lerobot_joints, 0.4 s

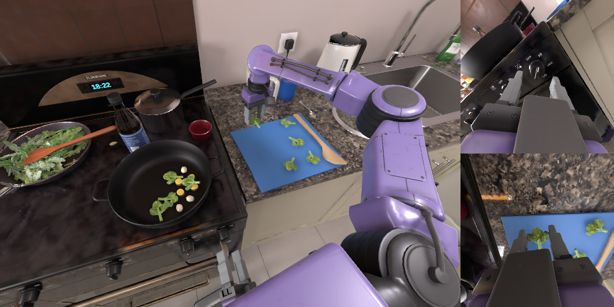R joints 105 52 73 76 -46 -106 53, 586 -358 977, 0 1 -100, 4 -100 -1, 44. L joints -12 12 94 105 106 -90 64, 238 -90 848, 99 -17 0, -11 -63 -77, 56. Torso joints 733. Base. Head -26 50. Camera 119 -34 1445, 58 -28 -77, -44 -90 0
{"right_j1.pos": 105.5, "right_j2.pos": 52.4, "right_j3.pos": 72.9, "right_j4.pos": 76.0, "right_j5.pos": -45.9, "right_j6.pos": -105.8, "right_j7.pos": 53.0, "right_grip.pos": 47, "left_j1.pos": -12.0, "left_j2.pos": 12.5, "left_j3.pos": 94.2, "left_j4.pos": 105.5, "left_j5.pos": 106.2, "left_j6.pos": -90.3, "left_j7.pos": 64.4, "left_grip.pos": 60, "t1.pos": 733.3, "forward.pos": 0.0, "left.pos": 0.0, "turn_left.pos": 0.0, "pan.pos": -25.9, "tilt.pos": 50.0}

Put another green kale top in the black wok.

{"right_j1.pos": 112.0, "right_j2.pos": 47.1, "right_j3.pos": 73.4, "right_j4.pos": 87.3, "right_j5.pos": -39.7, "right_j6.pos": -109.9, "right_j7.pos": 68.6, "right_grip.pos": 46, "left_j1.pos": -12.0, "left_j2.pos": 12.5, "left_j3.pos": 94.2, "left_j4.pos": 105.4, "left_j5.pos": 106.2, "left_j6.pos": -90.3, "left_j7.pos": 64.5, "left_grip.pos": 60, "t1.pos": 733.8, "forward.pos": 0.1, "left.pos": 0.0, "turn_left.pos": 0.0, "pan.pos": -25.8, "tilt.pos": 49.9}
